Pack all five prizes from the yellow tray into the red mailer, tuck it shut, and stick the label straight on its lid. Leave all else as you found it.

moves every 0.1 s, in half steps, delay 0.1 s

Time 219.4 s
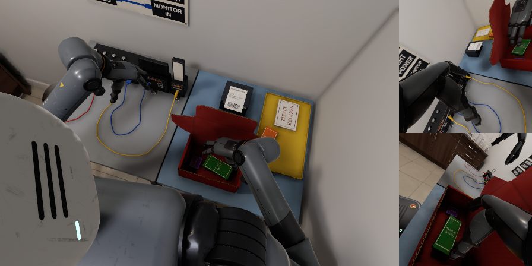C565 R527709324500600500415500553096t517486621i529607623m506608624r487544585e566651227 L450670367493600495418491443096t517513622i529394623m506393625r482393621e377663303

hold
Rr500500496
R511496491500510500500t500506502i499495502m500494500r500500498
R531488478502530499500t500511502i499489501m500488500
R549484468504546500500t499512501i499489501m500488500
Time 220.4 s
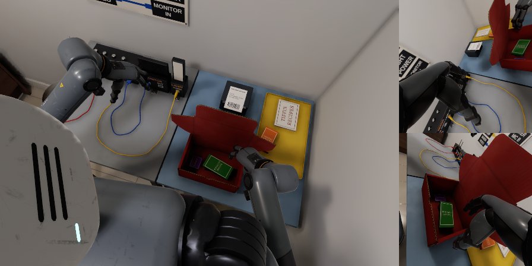C565 R545704314500600501461499592072t517503624i528592625m506592624r487540566e552648206 L450670367493600495418491444096t517513622i529394623m506393625r482393621e377664303

R603500468490548503500t500510500i500496500m500495500r500500498
R610506476491528500500t500499500i500500499m500499500r500500501
R605512492496512500500i500499500
R598520512501506497500m500502500
R584526536504498495500e534516545
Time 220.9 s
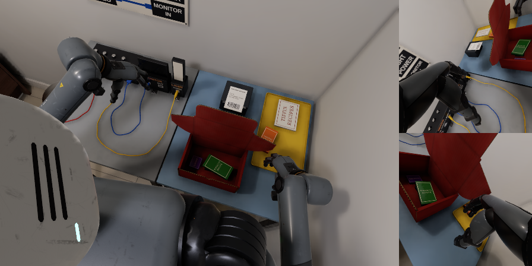C565 R576707309498600495490505599067t517506624i527590625m506588624r487541567e552647204 L450670367493600495418491443096t517513622i529394623m506393625r482393621e377664303

R565530560509486495500e544522563
R543530581510472494500e553522578
R522530598512462493500
R502524606510454492500
R486520606508450493500
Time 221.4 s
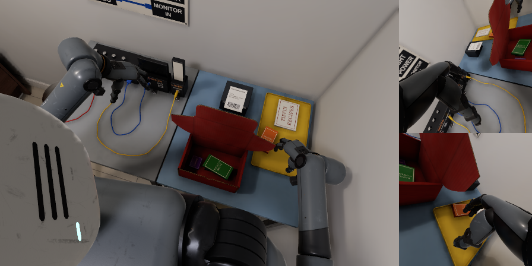C565 R586714328502600503468498595068t517505624i527589625m506589624r487541567e562651221 L450670367493600495418491443096t517513622i529394623m506393625r482393621e377664303

R476518600504446495500
R473520588501442497500
R480524571497440499500
R489534550494446501500
R498536529492458502500
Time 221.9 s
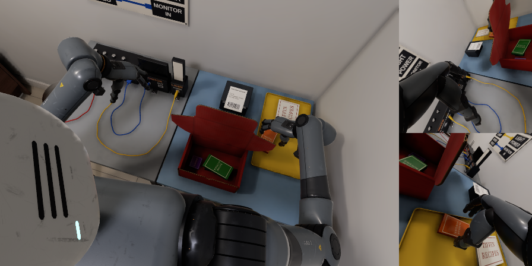C565 R581721352501600505424498565068t517505624i527589625m506589624r487541567e571653253 L450670367493600495418491443096t517513622i529394623m506393625r482393621e377664303

R505530509493474504500
R506518499497486502500
hold
hold
R499500498500500500500
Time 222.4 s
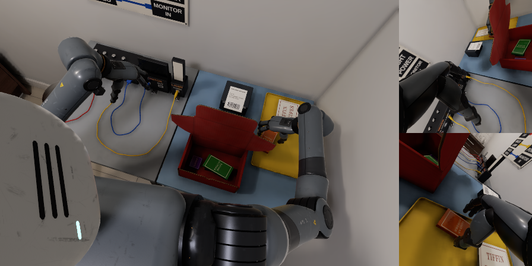C565 R581726354499600501414499551068t517505624i527589625m506589624r487541567e570652268 L450670367493600495418491443096t517513622i529394623m506393625r482393621e377663303

hold
hold
R501512497
R500522496
R501524497
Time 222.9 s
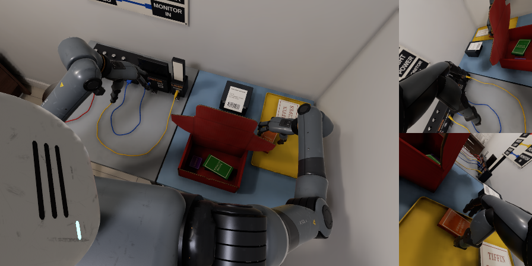C565 R581728353499600501414499550068t517505624i527589625m506589624r487541567e570652268 L450670367493600495418491443096t517513622i529394623m506393625r482393621e377664303

R502520499
R503512498
R506504494
R510500494
R510502494
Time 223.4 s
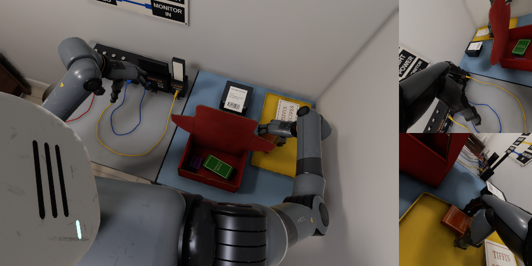C565 R582732353499600501414499550068t517505624i527589625m506589624r487541567e569653270 L450670368493600495418491443096t517513622i529394623m506393625r482393621e377664303

R509504495
R505506497
R502510499
R500514500
hold
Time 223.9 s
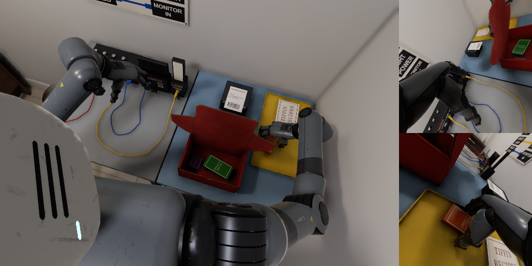C565 R584734352499600501414499550068t517505624i527589625m506589624r487541567e569653270 L450670367493600495418491443096t517513622i529394623m506393625r482393621e377664303

hold
hold
Rt500504500i500496500m500495500
hold
Rm500495500
Rt500504500i500496500m500495500
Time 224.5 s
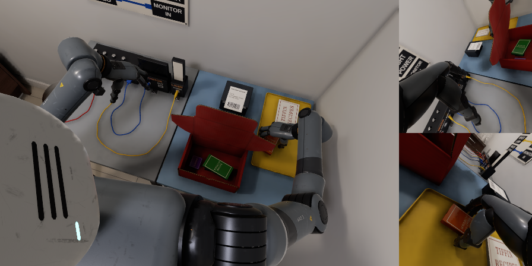C565 R584734352499600501414499550063t517506624i527586625m506585625r487541567e568653271 L450670367493600495418491443096t517513622i529394623m506393625r482393621e377664303

Rt500504500m500495500
Rt500504500i500496500m500495500
Rt500504500i500496500m500495500
Rt500505500i500496500m500495500
Ri500495500m500495500
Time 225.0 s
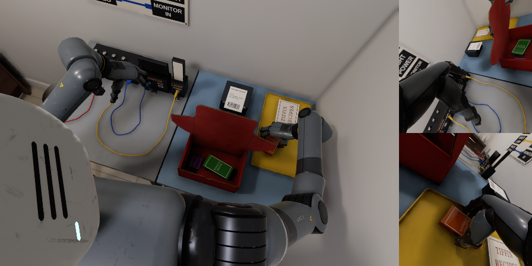C565 R584734352499600501414499550055t517508624i527581625m506579625r487541567e568653271 L450670367493600495418491443096t517513622i529394623m506393625r482393621e377664303

Rt500500499i500495500m500501500
Rt500499500i499494500m500501500
Rt500504500i500498499m500497499r500500499
Rt501512500i500496499m500494499r500500497
Rt501519499i500494499m500491498
Rr500500497
Rt501519498i499492499m500492498r500500497
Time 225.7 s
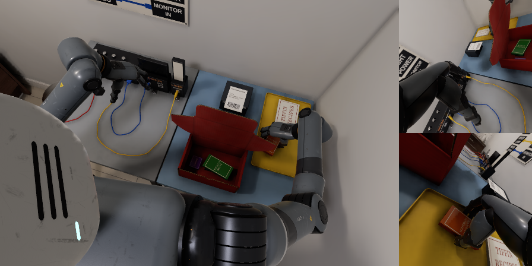C565 R584734352499600501414499550052t517508623i526577624m506576624r487541565e568653271 L450670367493600495418491443096t517513622i529394623m506393625r482393621e377664303

Rr500500497
Rm500491498r500500497
Rr500500497
R499488498501502502500
R497462495504510500500r500501497
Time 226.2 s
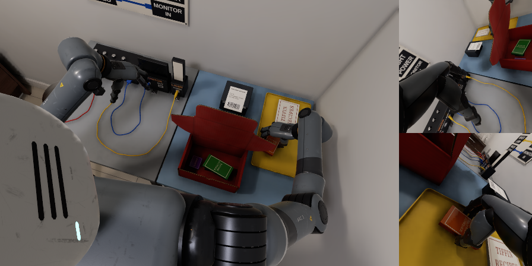C565 R584734352499600501414499550051t516509623i526577625m506576624r487541560e568653271 L450670367493600495418491443096t517513622i529394623m506393625r482393621e377664303

R500444484507526496500
R505442468510544497500
R508452452509556500500r500501499
R507466443508562502500
R509476438506562503500
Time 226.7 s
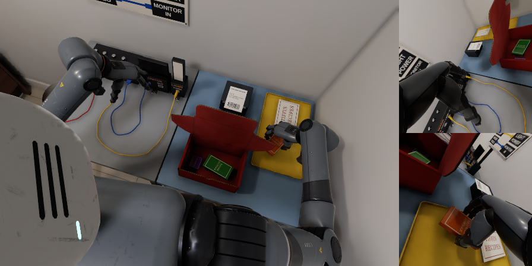C565 R585722346502600506432497574051t516509623i526577625m506576625r487542557e571653248 L450670367493600495418491444096t517513622i529394623m506393625r482393621e377664303

R508480432504558507500
R505478426499556507500e453498403
R500476422497552506500
R490476421495550507500
R477476421494548506500
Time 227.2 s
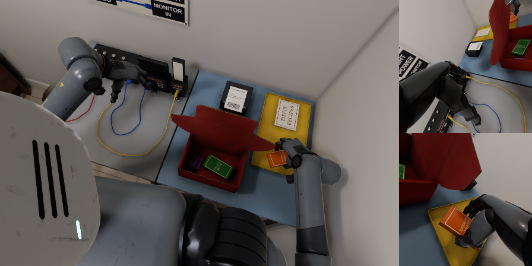C565 R586716327501600506480494598051t516509623i526577625m506576625r486543557e561651220 L450670367493600495418491443096t517513622i529394623m506393625r482393621e377663303

R456476428492542502500
R435476440491534500500
R418478459492526502500
R409482480494520501500
R401488498496518500500
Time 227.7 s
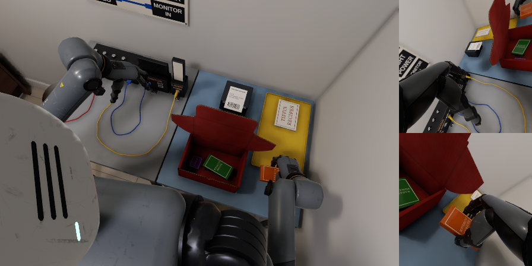C565 R573709309500600500517500599051t516509623i526577625m506576625r486543557e539652202 L450670367493600495418491443096t517513622i529394623m506393625r482393621e377663303

R396494514497516499500e409534509
R396494528499514498500e418532518
R399490536502510499500e457522517
R401492541e481518520
R407500543503498501500e502520524
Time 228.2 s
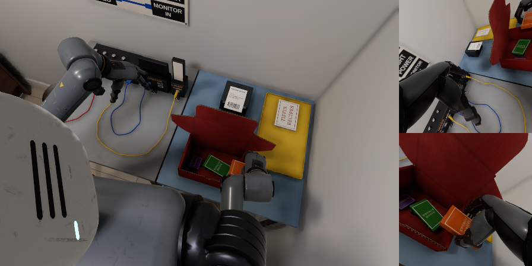C565 R545706313501600499531501595051t516509623i526577625m506576625r486543557e519659204 L450670367493600495418491443096t517513622i529394623m506393625r482393621e377663303

R422522541e503520526
R447554532503498501500e506518524
R470570521e507512517
R487570510e515506510
R497558502e513502507
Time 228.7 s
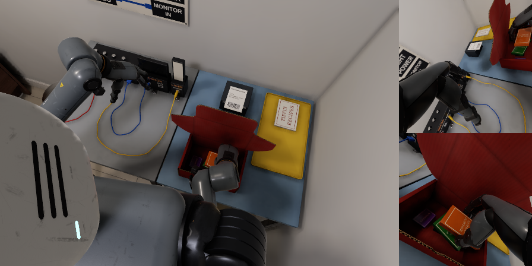C565 R527715323501600501530499595051t516509623i526577625m506576625r486543557e519664210 L450671368493600495418491443096t517513622i529394623m506393625r482393621e377664303

R500544500e505502504
R500530500e497502504
R500522500e497502502
R500514500e498502501
Re498500501
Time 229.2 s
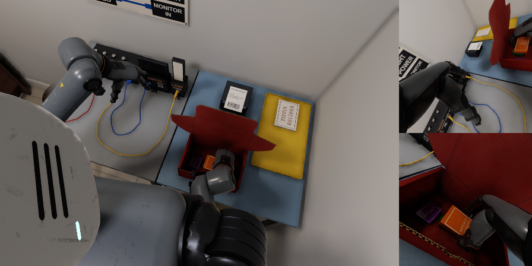C565 R527726323500600501530499595051t516509623i526577625m506576625r486543557e520665211 L450670367493600495418491443096t517513622i529394623m506393625r482393621e377663303

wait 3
Rt501509500i500496500m500495499
Rt500499500i500499500m500499500
Ri500501500m500501500
Rt500499500i500502500m500502500
Rt500499500i500502500m500502500
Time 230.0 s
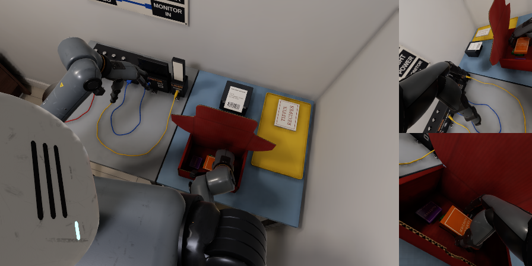C565 R527727323500600501530499595055t516507623i526579625m506578625r486543557e520665212 L450670367493600495418491443096t517513622i529394623m506393625r482393621e377663303

Rt500498500i500503500m500503500
Rt500494500i501509500m500510500r500499504
Rt500496500r500498506
Rt500499500r500498507
Rt501502500r500499505
Rr500500504
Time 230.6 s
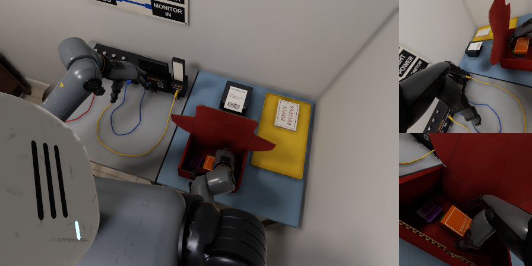C565 R527727323500600501530499595068t516503623i527588625m506588625r487541562e520665211 L450670367493600495418491443096t517513622i529394623m506393625r482393621e377663303

R500498500
R501480497t500501500
R501452497
R507428492502498499500
R517414481503498498500
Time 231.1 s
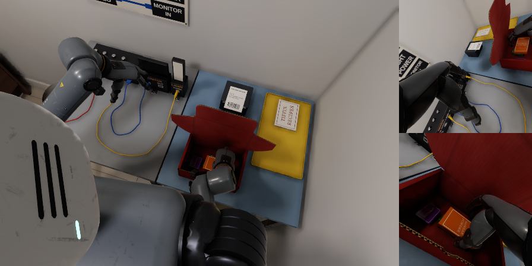C565 R527722323500600501530499595067t517505623i527588625m506588625r487541566e521664210 L450670367493600495418491443096t517513622i529394623m506393625r482393621e377663303

R536424466506500499500
R561454453508500498500
R580480446508500498500
R592496451
R598504462
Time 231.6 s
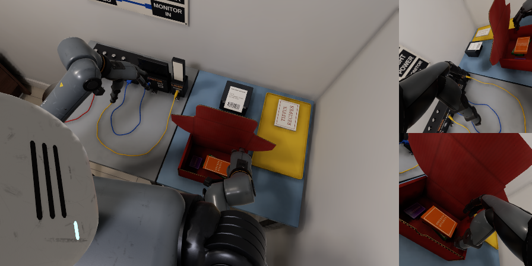C565 R542707312502600508529492595067t517505623i527588625m506588625r487541566e529650196 L450670367493600495418491444096t517513622i529394623m506393625r482393621e377663303

R601506471497502502500
R602506482493504504500
R605506495492504502500
R603506512491508500500
R598506528489512501500
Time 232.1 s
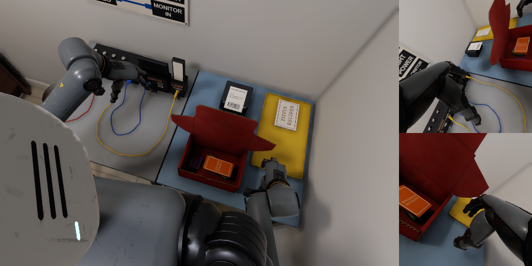C565 R567708307500600504531496595067t517505623i527588625m506588625r487541566e544642196 L450670367493600495418491443096t517513622i529394623m506393625r482393621e377663303

R591508545488514500500e568516561
R583508559490514499500
R574510571490514499500
R567512579489514497500
R563514584490514494500
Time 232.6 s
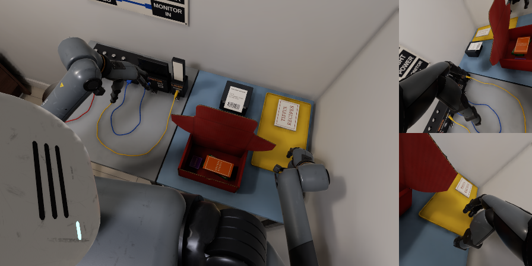C565 R591711319499600494542506590067t517505623i527588625m506588625r487541566e561646214 L450670367493600495418491443096t517513622i529394623m506393625r482393621e377663303

R556516585493510495500
R554522585493506495500
R551528584493502495500
R547532577494498497500
R540534565496496497500
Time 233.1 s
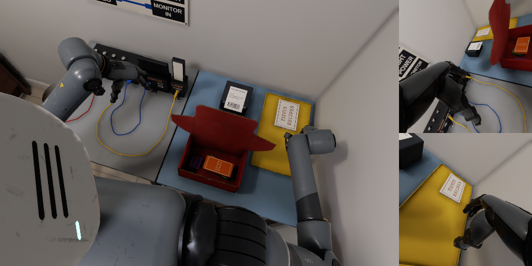C565 R608717344501599485550513586067t517505623i527588625m506588625r487541566e570653248 L450670367493600495418491443096t517513622i529394623m506393625r482393621e377663303

R530532550498494497500
R518528533499494498500
R511520519
hold
hold
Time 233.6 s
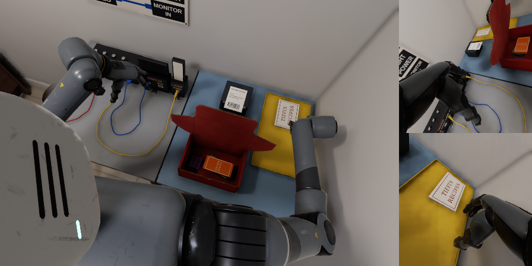C565 R614724354502598483547514587067t517505623i527588625m506588625r487541566e570654260 L450670367493600495418491443096t517513622i529394623m506393625r482393621e377663303

hold
hold
hold
Rt500498500i500503500m500495499
Rt500493501i501508501m500478491
